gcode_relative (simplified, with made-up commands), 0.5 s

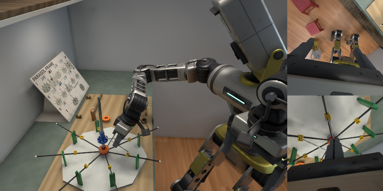R 484 -192 119, 40 -10 -91, 68 70 22, 2. L 282 199 322, 0 0 -100, 0 -100 0, 110. Base. Camera 650 372 701, -38 -77 -52, -90 43 3

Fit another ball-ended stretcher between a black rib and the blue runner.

T1 G91 G1 X0.2 Y-0.2 Z-13.6 A0.0 B0.0 C0.0 S0.0
